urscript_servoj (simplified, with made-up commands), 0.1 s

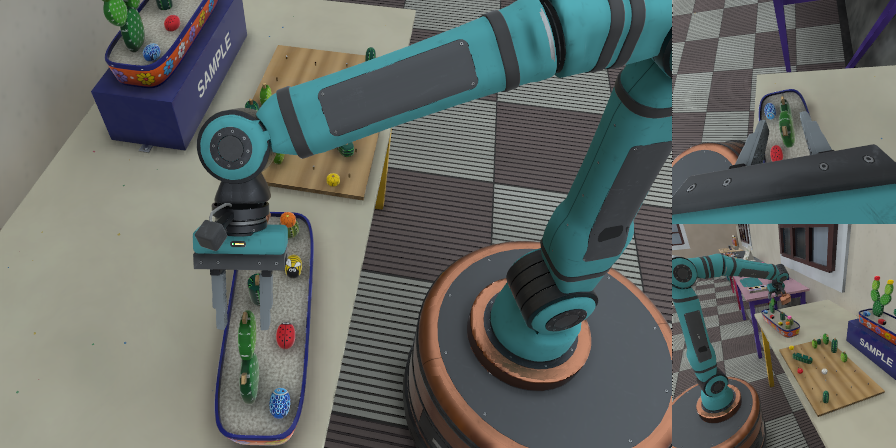R joints -21 -3 110 40 70 88, 556 328 947, -9 60 -79, 99 16 1, 45. Camera 375 655 1583, 11 -61 -78, -98 -18 0
servoj([-0.3584, -0.0606, 1.9160, 0.6913, 1.2179, 1.5362])
rq_move(151)

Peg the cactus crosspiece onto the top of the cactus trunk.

servoj([-0.3226, -0.0823, 1.8835, 0.6518, 1.2872, 1.5454])
